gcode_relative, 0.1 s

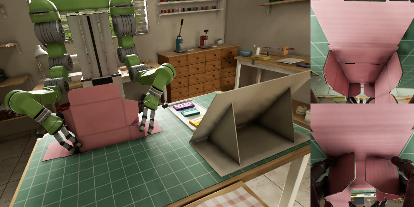R 501 -113 32, -1 58 -82, -100 -3 -1, 104, tips 18 -60 146, 18 60 147, -18 71 144, -18 -69 144. L 491 158 40, 1 -57 -82, 100 2 -1, 126, tips 19 101 127, 18 -102 129, -18 -101 129, -18 102 129. Base. Camera 1206 88 453, -89 19 -41, 25 96 -9

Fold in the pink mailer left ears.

T1 G91 G1 X0.1 Y-0.2 Z-1.0 A0.0 B0.0 C0.0 S104.3
T2 G91 G1 X0.1 Y-2.2 Z-0.7
